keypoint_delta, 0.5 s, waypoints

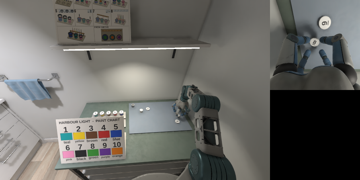R 413 709 612, 0 100 0, -76 0 66, 49, tips 0 -34 157, 34 0 157, 0 34 157, -34 0 157. Base. Camera 1565, 0 59 81, 100 0 0

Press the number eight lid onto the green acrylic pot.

R501515501497501503504501497t500501500i498500500m500497500r502500499 B500500500
